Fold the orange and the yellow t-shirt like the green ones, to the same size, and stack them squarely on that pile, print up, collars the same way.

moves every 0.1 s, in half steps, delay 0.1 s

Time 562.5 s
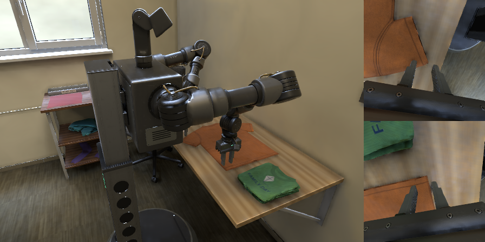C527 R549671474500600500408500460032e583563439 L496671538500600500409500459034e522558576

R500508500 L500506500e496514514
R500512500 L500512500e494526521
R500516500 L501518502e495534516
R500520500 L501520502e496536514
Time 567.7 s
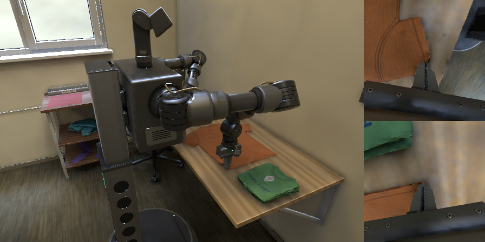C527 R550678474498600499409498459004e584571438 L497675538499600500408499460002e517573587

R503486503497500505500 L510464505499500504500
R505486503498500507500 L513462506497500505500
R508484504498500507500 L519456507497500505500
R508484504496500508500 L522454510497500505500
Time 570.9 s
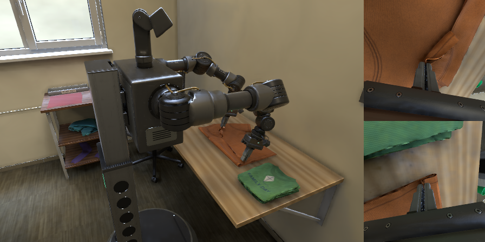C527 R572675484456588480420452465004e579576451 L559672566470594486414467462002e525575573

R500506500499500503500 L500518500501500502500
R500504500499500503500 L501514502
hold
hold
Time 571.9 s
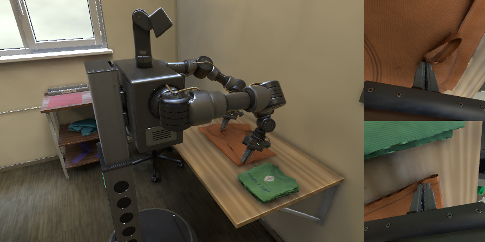C527 R572676484455587480421450465004e578577453 L559676567469594486414466462002e525578571

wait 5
R500498500500500500529 L500500500500500500530
R502496499 L502498499
R503496501 L502496499
R503496501 L502496499
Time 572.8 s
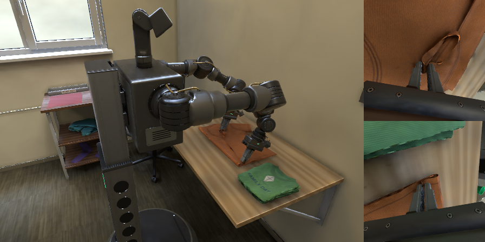C527 R572676484455587480421450465012e578577453 L560676567469594486414466462021e526578571

R503496501 L502496499
R504494501 L504496501
R511488503501500497500 L509490503502500499500
R520478508504500492500 L515484508501500497500
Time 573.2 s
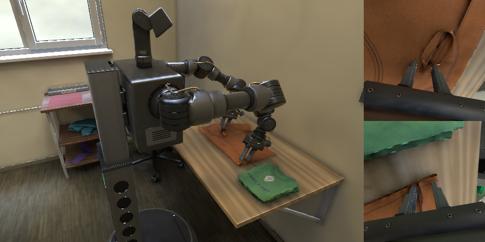C527 R573675484455587480421450465033e578576453 L560675567469594486414466462032e526578570

R530470514506500486500 L525474511501500496500
R537466516508500480500 L531468513502500493500
R539468517510500478500 L531466511505500490500
R539472517510500478500 L526468510508500485500
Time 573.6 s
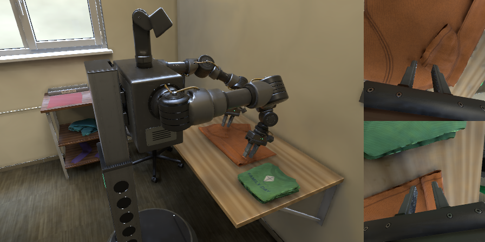C527 R579669487464592484416461463033e579569450 L566670569472595487413469462032e527574568

R535476516510500478500 L524468509509500482500
R532480515511500475500 L524468509508500480500
R530484514511500475500 L521470508507500481500
R529486512511500475500 L518472505507500481500
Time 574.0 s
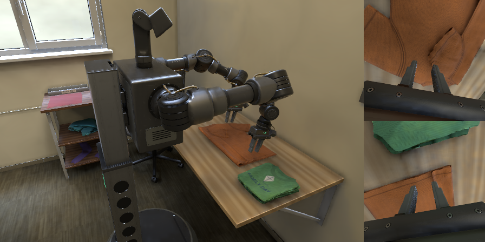C527 R586664490480598491411478461033e581564445 L571663571484598493410483460032e523567575

R525488511512500477500 L518472503509500482500
R520490508510500478500 L513474502509500482500
R513494506507500483500 L511480501506500486500
R508496504506500487500 L506488498503500489500
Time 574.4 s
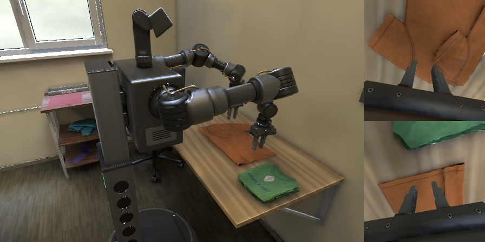C527 R591662492496600498409495460033e582561441 L574658571497600499409496460032e520562581

R505500503504500492500 L502494499
hold
R500500500
hold
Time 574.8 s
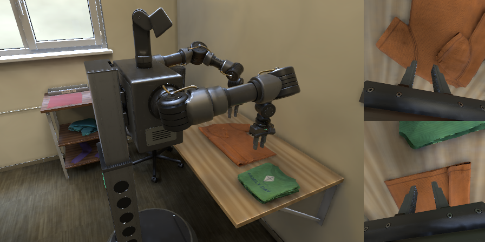C527 R592662493500600500409500460033e582561440 L574657571500600500408500460032e519561582

hold
B504500500
B516500500
B531500500
B541500500
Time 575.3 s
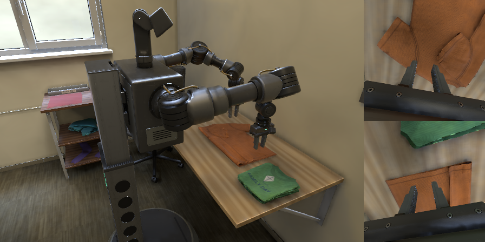C527 R594661494501600500409501460033e585561442 L576656572501600500408500460032e521561583

B542500500
B534500500
B519500500
hold
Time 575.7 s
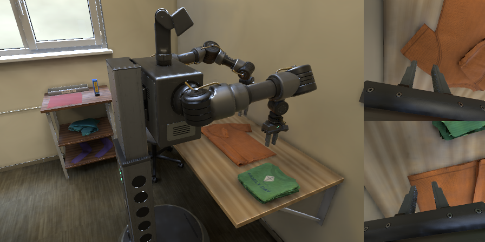C527 R611663501499600500409499460033e600561448 L594658580499600499409499460032e537561590

hold
hold
hold
hold
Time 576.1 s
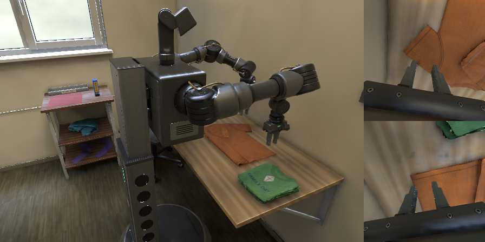C527 R610660501501600501409501460033e601560449 L592655579501600500408501460032e538560591

hold
hold
hold
hold
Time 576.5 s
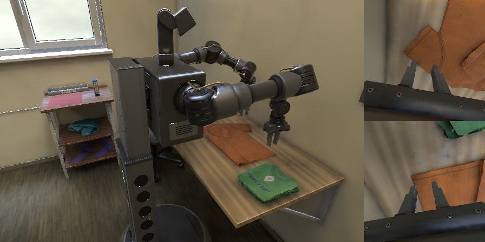C527 R612662502500600500409500460033e602561449 L594657580500600499409499460032e538561591

hold
L504504501
R505508503 L508510504
R505512503 L511518507
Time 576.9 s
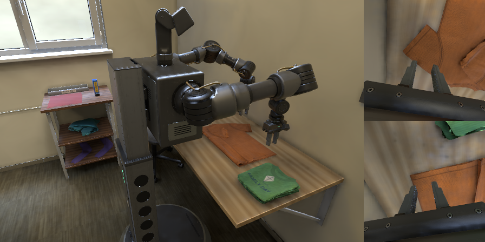C527 R611662501500600500409500460033e601561449 L594657580500600499409500460032e538561591

R509518501 L516526510
R512524505 L523536512
R514530506 L527540512
R514530504 L528542514e521554472
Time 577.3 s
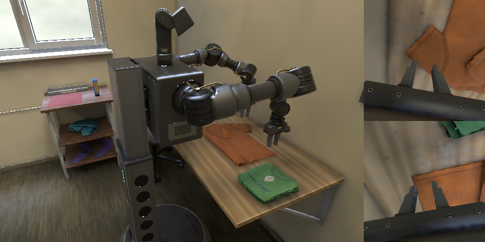C527 R613665502500600500409500460033e601564450 L597662582500600499409500460032e541566588

R513528502 L526540515
R512526505 L523540514
R512520505500500500500 L520532510502500499500
R509516503 L515524508
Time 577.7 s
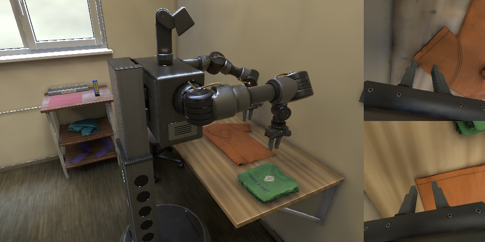C527 R616671503500600500408500460033e601568453 L602670585500600499409499460032e545576581

R504510501 L508512506
hold
L500500500
R500498500
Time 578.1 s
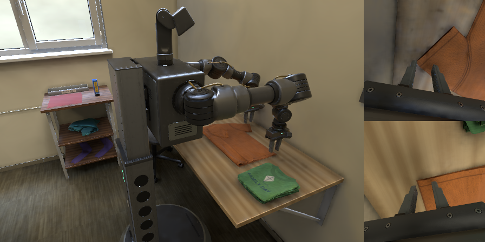C527 R617674503500600500409500459033e601570454 L604674586500600500408500460032e546580576

hold
hold
R500504500 L500504500
R500508500 L503508501
R500514500 L503514501
